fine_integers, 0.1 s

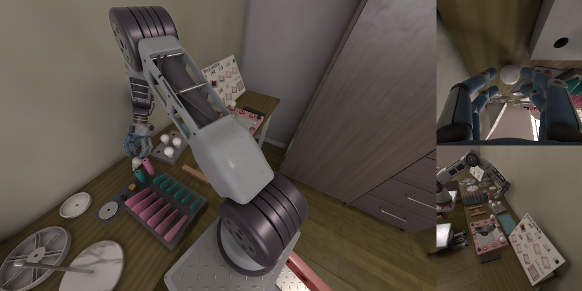R 883 77 51, -27 53 -80, -89 -45 0, 40, tips 19 -28 147, 18 28 146, -18 28 147, -18 -28 147. Base. Camera 296 132 571, 49 -50 -72, -71 -70 0
88302,7715,5060,-23052,14188,7591,3982,1885,-2809,14685,1842,2773,14636,-1842,2760,14694,-1842,-2816,14672,0,0,0

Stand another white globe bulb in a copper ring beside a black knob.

88168,7832,4762,-23050,14198,7576,3963,1885,-2817,14683,1842,2757,14637,-1842,2752,14699,-1842,-2806,14678,6,-2,1
